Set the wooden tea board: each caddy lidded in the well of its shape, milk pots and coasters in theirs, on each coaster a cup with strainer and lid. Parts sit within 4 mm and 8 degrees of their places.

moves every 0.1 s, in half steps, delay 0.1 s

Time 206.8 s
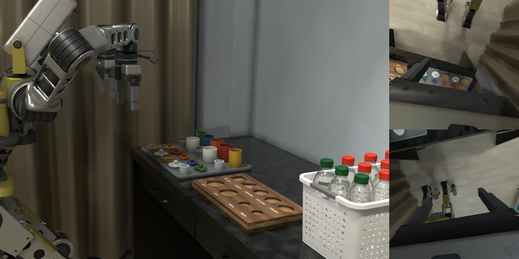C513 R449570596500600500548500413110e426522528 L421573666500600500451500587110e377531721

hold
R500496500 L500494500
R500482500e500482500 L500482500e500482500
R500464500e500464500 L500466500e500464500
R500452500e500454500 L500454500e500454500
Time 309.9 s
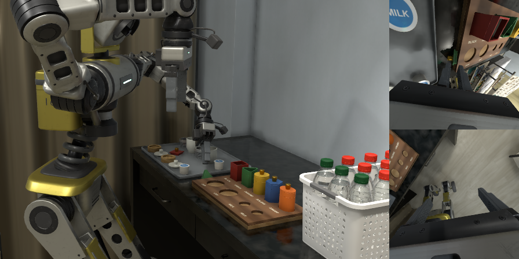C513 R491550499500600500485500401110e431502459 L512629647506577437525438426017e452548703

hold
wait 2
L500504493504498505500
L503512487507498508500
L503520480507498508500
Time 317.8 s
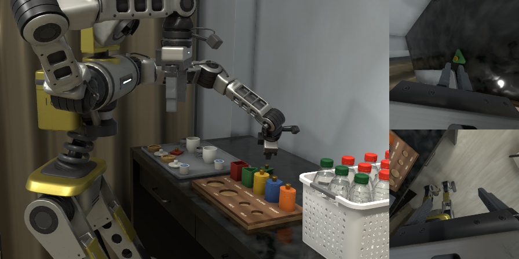C513 R491550499500600500485500401110e431502459 L570625663505580560492560420017e510550665

L502494517466500504500
L502494517468500503500
L502494517466500502500
L502492517465500503500
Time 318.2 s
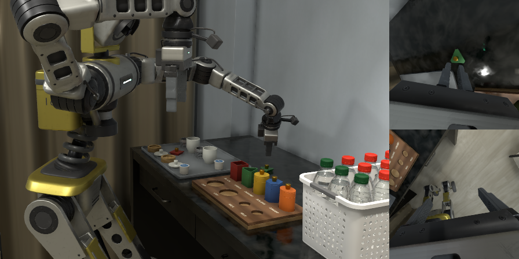C513 R491550499500600500485500401110e431502459 L571624666504593537491537408017e505549673

L502492517466500504500
L501492516466500504500
L500494513470500502500
L500494513476500502500
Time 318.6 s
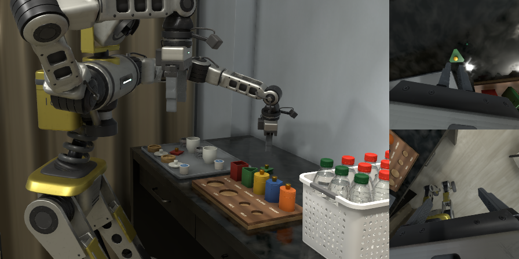C513 R491550499500600500485500401110e431502459 L571622670501599510490510401017e502550678

L501494508482500501500
L501496506488500503500
hold
L500500500
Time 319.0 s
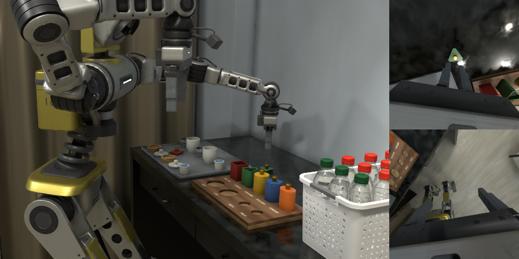C513 R491550499500600500485500401110e431502459 L571621671500600500490500400017e501551678

hold
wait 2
L500512500498514499509
L500526497498528499500
L500534497500534500500
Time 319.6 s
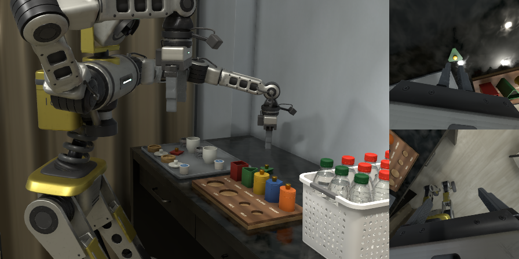C513 R490550499500600500485500401110e431502459 L571623672500600500483500401026e501552678

L500536497500534500500
L500528497500534500500
L498520499500532500500
L500510500500520500500
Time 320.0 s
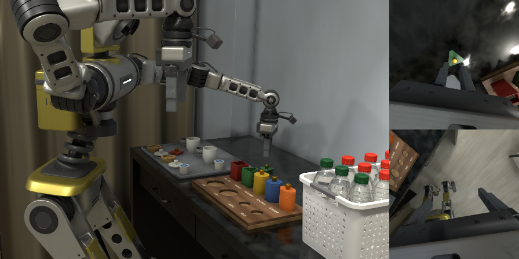C513 R491550499500600500485500401110e431502459 L571630671500600500459500409026e502555677

hold
hold
L500500500
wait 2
L500512500
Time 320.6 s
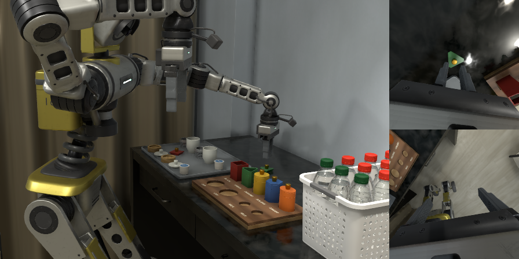C513 R491550499500600500485500401110e431502459 L571631671500600500453500411026e502555676

L501526498
L501536498
L501538498
L500532500
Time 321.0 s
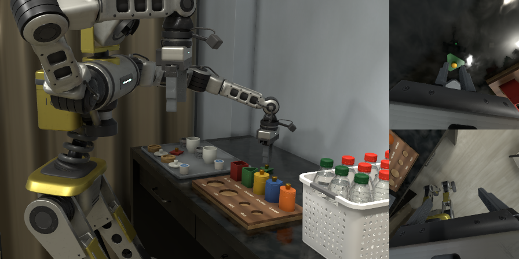C513 R491550499500600500485500401110e431502459 L571638671500600500454500411026e503559674

L500522500
L500512500
L500506500
L500504500
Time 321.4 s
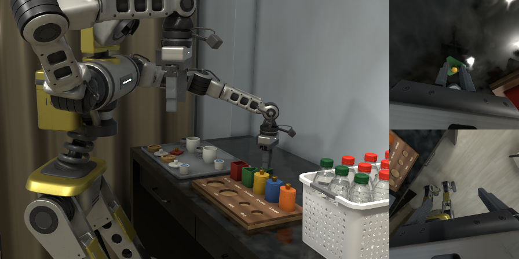C513 R491550499500600500485500401110e431502459 L571641671500600500454500411026e504560673

hold
L500500500
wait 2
L500500500500500500485
hold
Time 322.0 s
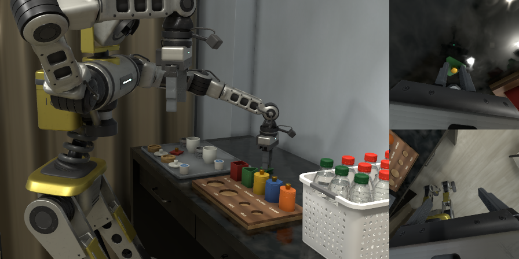C513 R491550499500600500485500401110e431502459 L571641671500600500454500411024e504561673

hold
hold
L500500500500500500496
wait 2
L500486500
L498470496
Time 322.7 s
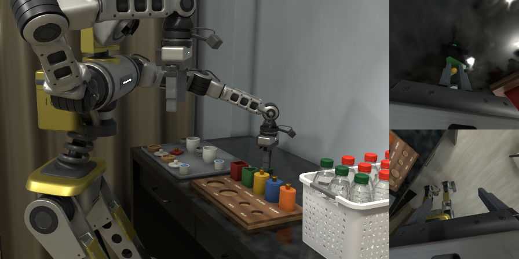C513 R491550499500600500485500401110e431502459 L571640671500600500454500411015e504560673

L492456481e490464520
L482450461500496500500e489460524
L474450439500494500500e483466525
L466454423500492500500
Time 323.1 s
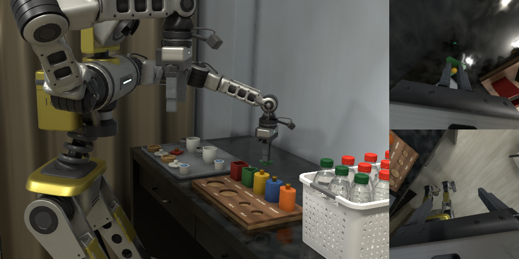C513 R491550499500600500485500401110e431502459 L568630663500600500456500410015e501553678

L464458416500492500500
L460464414500492503500
L462468412499492502500
L463468411499492502500
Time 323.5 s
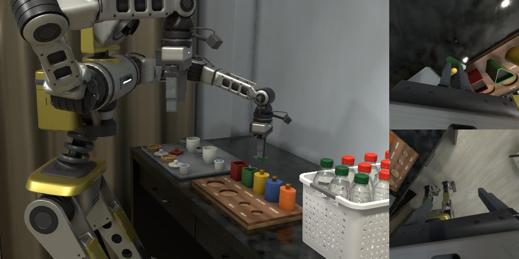C513 R491550499500600500485500401110e431502459 L560622644500600500461500408015e500548680

L463470411499492502500
L463472411500492500500
L465482420500492500500
L470494434499492502500e519494479
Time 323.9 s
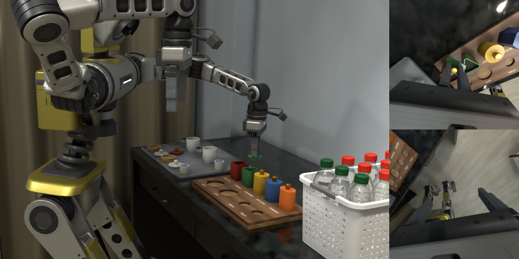C513 R491550499500600500485500401110e431502459 L552616625500600501467501406015e503547676

L480508454499494502500e516498482
L490518474500496500500e510504487
L496514489e504504495
hold
